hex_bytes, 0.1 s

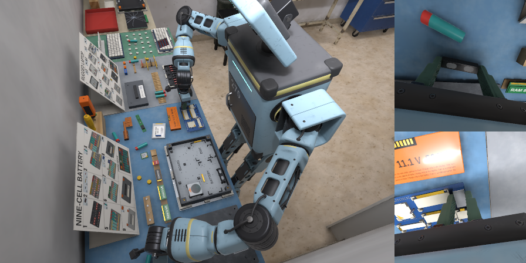R -34 959 884, 0 100 0, -28 0 96, 20. L -91 966 137, -1 100 0, -12 0 99, 69. Base. Camera 988, 4 81 59, 100 -5 0

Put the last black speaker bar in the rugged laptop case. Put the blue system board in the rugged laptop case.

8008007B3800800800FFF8018007A6800800800794800800800
